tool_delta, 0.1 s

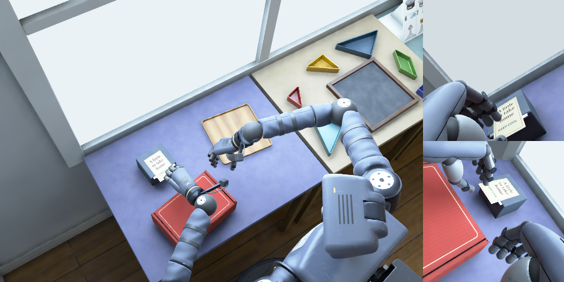R 86 1456 712, 8 97 -23, -94 15 29, 50, tips 16 14 124, 21 79 125, 4 80 125, -13 80 122, -28 82 109. L -79 1459 666, -26 88 40, 57 47 -67, 19, tips 15 -30 124, 21 -64 125, 4 -65 125, -12 -66 122, -28 -68 109. Base. Camera 1603, 2 87 49, 100 -3 0

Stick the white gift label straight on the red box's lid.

R501497500502497500499t500500500i500500500m500500500r500500500l500500500 L489478525512496503502t500502500i500499500m500500500r500500500l500500500 B500500500
